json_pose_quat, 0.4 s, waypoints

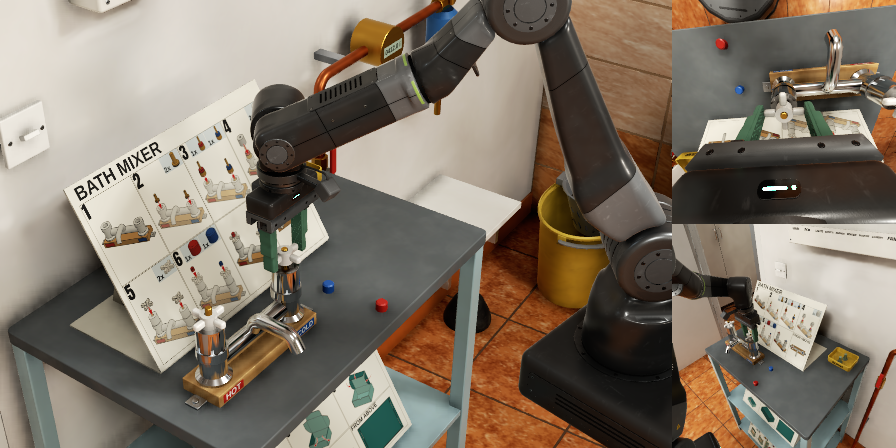R 462 330 139, 0 0 -100, -18 98 0, 57. Base. Camera -501 1161 1046, 59 -58 -56, -70 -72 0
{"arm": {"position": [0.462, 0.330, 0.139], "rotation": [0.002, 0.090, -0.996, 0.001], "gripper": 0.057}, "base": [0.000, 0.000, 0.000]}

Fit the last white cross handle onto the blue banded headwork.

{"arm": {"position": [0.462, 0.330, 0.130], "rotation": [0.001, 0.091, -0.996, 0.000], "gripper": 0.047}}
